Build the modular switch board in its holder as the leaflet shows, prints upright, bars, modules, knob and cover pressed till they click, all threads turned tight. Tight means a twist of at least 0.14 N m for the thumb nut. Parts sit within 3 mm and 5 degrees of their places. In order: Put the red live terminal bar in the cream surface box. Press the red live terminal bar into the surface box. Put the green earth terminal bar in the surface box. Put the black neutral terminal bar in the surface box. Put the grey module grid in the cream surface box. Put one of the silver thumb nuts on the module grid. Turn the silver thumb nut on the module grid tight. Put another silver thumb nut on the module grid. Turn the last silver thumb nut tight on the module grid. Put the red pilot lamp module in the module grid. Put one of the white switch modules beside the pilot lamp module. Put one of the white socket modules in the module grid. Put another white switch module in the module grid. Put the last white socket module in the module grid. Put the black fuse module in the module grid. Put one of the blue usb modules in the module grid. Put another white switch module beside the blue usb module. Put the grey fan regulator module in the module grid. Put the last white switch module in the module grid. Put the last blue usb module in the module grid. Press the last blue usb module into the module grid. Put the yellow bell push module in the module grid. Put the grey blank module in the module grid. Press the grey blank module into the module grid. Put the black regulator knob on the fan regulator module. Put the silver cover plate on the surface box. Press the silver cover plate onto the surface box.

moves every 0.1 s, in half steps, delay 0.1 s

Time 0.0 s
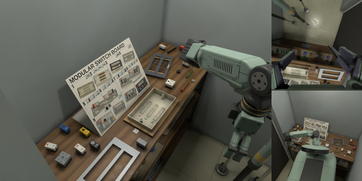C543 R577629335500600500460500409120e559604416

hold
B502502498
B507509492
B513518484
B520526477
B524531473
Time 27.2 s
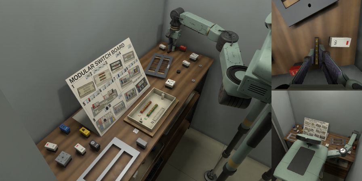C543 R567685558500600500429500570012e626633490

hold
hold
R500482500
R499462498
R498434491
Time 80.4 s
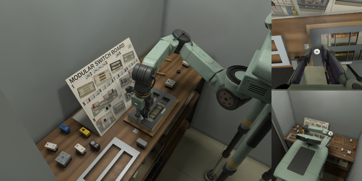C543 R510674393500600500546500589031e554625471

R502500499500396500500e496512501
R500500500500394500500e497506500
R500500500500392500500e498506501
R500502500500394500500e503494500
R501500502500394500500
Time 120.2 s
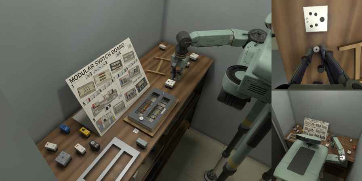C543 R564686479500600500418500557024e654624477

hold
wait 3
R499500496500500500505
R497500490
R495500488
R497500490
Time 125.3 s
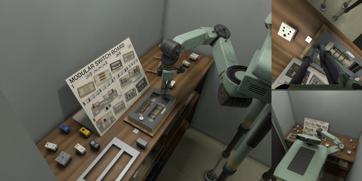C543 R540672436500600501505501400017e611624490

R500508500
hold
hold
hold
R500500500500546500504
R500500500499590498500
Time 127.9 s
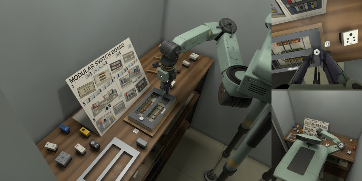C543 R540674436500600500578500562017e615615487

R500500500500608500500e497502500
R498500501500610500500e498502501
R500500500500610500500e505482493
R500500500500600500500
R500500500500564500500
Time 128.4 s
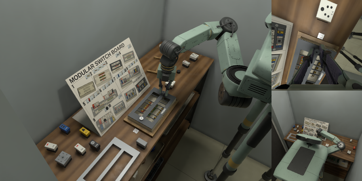C543 R540674436500600500591500459017e616610485

hold
hold
R500500500500500500500
hold
R500500500500500500514
R500500500500496500500
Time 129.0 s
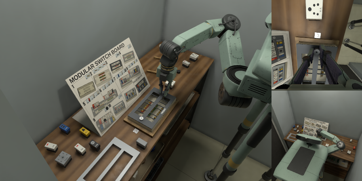C543 R540674436500600500587500450017e616609484

R500500500500488500500
R500500500500452500500
R500500500500416500500e487548519
R500500500500400500500
R499500498500394500500
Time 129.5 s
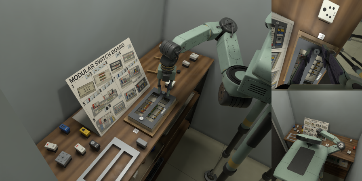C543 R540674436500600500600500491031e615614486

R499500498500394500500
R500502500500394500500e480552514
R500502500500396500500e488530508
R502500499502394499500e493512504
R502500499502394499500e496502501
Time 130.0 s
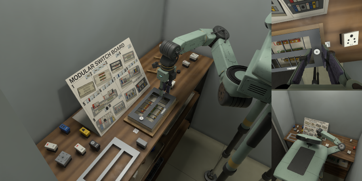C543 R540674436500600500554500584031e610627490

R502500499500396500500e500500500
R500500500500396500500e503496500
R500500500500394500500e501502502
R500500500500396500500e503498500
R500500500500394500500e497504500
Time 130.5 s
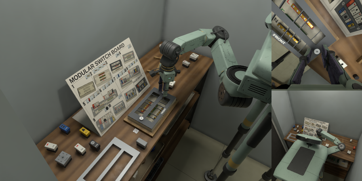C543 R540674436500600500461500592031e610627490

R501500502500394500500e502500499
R501500502499396498500e500502500
R501500502500396500500e502498499
R500500500500394500500e501502502
R500500500500394500500e500500500
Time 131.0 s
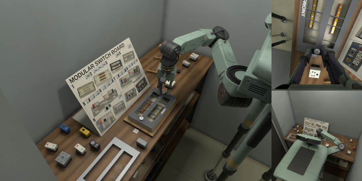C543 R540674436500600500404500527031e611627490

R500500500500394500500e498506501
R500500500500394500500e500500500
R500500500500396500500e500500500
R500500500500396500500e502496499
R500500500500396500500e500500500
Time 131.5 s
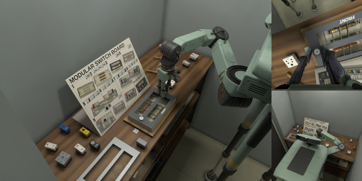C543 R540674436500600500425500434031e611628490

R498500501500396500500e500498500
R498500501500396500500e497502500
R500500500500396500500
R500500500500400500482
R500500500500436500500
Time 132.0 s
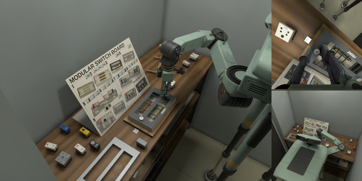C543 R540674436500600500520500402031e609632491

R500500500502480499500
R500500500502538499500
R500500500500584500500e518456493
R500500500500606500500
R500500500500610500500
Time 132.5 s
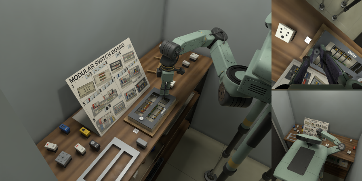C543 R540674436500600500481500402017e611626490

R500500500500608500494
R502500499500608500500e520446483
R502500499500606500500
R500500500500606500500e508482493
R500500500500606503500e503510503
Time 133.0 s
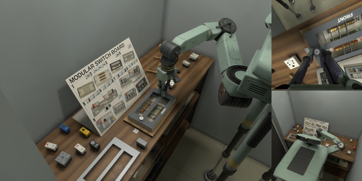C543 R540674436501600500410501456017e614614487

R500500500501606502500e503500500
R500500500500608500500e502496499
R500500500500610500500e502492496
R500500500500608500500e498502501
R500500500500606500500e498502501
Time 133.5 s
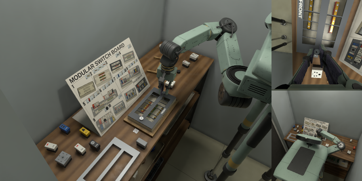C543 R540674436500600500415500552017e615614486

R499500498500608500500e498502501
R500500500500608500500e498506501
R500500500500606500500e500500500
R500500500500608500500e498504501
R500500500500606500500e500500500
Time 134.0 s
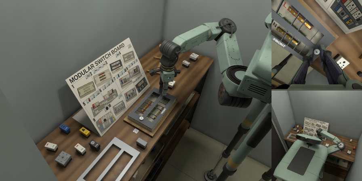C543 R540674436500600500509500600017e614615487

R500500500500606500500e498504501
R500500500500606500500e500494497
R500500500500610500500e500496497
R500500500500608500500e500502500
R500500500500608500500e499498498
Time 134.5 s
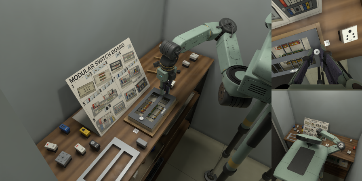C543 R540674436500600500589500545017e615615487

R500500500500606500500e498504501
R500500500500606500500e502492496
R500500500500606500500
R500500500500600500500e511452480
R500500500500566500500
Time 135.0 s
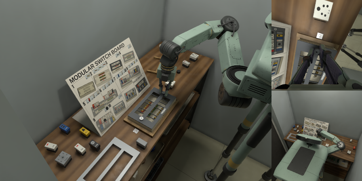C543 R540674436500600500591500459017e616611485

hold
hold
hold
R500500500500498500514
R500500500500488500500
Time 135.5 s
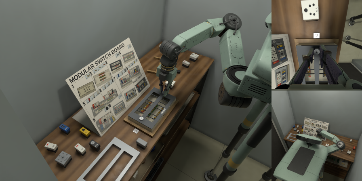C543 R540674436500600500582500443017e617607483

R500500500500450500500
R500500500500414500500
R499500498500396500500e483556523
R499500498500394500500
R499500498500392500500
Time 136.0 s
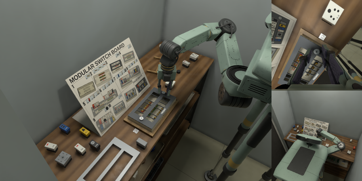C543 R539674436500600500599500513031e613618488

R500500500500394500500
R500502500500392500500
R500502500500392500500e491522505
R502500499500394500500
R502500499500392500500e499498498
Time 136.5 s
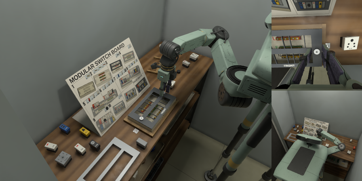C543 R540674436500600500551500586031e611627490

R500500500500394500500
R500500500500394500500e502494499
R500500500500394500500e502492499
R500500500500394500500e504490499
R500500500500392500500e501502502
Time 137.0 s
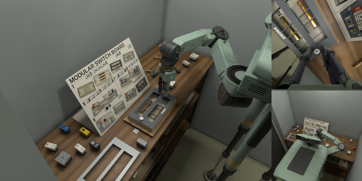C543 R540674436500600500446500584031e610627490

R501500502500394500500e503500500
R500500500500392500500e501502502
R500500500500396500500e500500500
R500500500500394500500e498506501
R501500502500394500500e502498499
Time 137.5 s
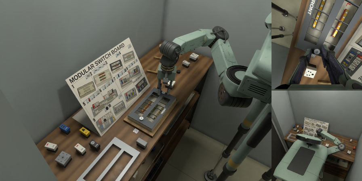C543 R540674436500600500401500511031e610627490

R500500500500394500500e500500500
R500500500500392500500e500500500
R500500500500392500500e498506501
R500500500500396500500e499498498
R498500501500394500500e503490497
